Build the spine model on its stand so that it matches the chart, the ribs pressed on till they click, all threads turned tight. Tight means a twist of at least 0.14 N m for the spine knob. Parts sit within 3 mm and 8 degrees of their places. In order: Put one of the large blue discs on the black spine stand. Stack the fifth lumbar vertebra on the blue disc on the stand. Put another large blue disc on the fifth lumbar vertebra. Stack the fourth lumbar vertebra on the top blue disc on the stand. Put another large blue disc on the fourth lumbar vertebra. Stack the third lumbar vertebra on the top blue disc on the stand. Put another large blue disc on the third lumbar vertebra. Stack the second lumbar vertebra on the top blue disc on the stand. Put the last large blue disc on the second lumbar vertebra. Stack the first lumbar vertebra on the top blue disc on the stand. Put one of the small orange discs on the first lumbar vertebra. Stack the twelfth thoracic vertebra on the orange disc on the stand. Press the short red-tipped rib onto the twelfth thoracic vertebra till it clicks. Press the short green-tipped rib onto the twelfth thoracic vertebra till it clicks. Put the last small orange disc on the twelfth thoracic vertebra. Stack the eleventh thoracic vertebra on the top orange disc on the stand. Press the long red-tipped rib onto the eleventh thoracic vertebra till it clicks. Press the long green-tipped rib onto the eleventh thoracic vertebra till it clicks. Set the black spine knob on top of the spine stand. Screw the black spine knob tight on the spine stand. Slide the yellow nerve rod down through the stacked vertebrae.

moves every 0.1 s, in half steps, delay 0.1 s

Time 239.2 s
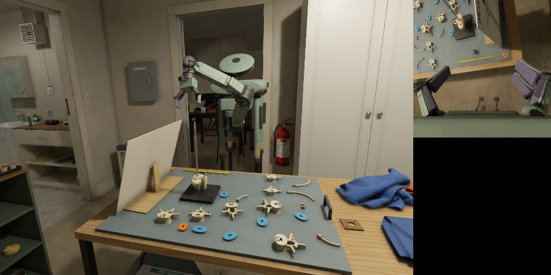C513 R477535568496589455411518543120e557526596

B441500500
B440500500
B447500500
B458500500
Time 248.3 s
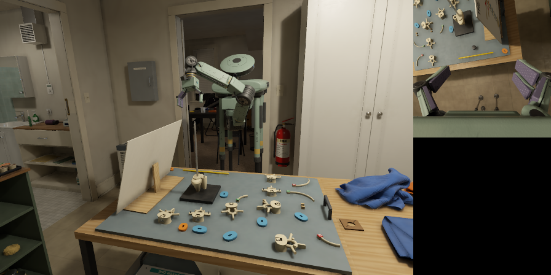C513 R477535569496589455411518542120e556526595

hold
hold
hold
hold
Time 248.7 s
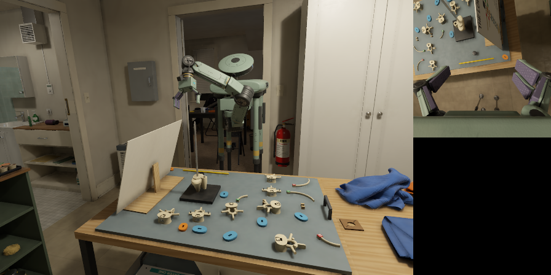C513 R475534565496589454411518542120e555526592

hold
hold
hold
B499500500
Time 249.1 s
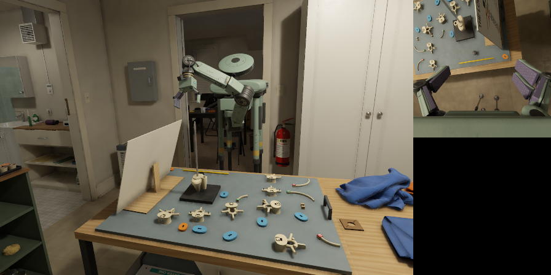C513 R475534565496589454411518542120e555526592

B490500500
B476500500
B460500500
B448500500
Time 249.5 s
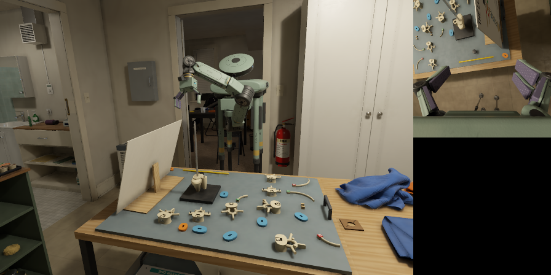C513 R477535570496589455411518542120e558526600

B442500500
B442500500
B447500500
B457500500
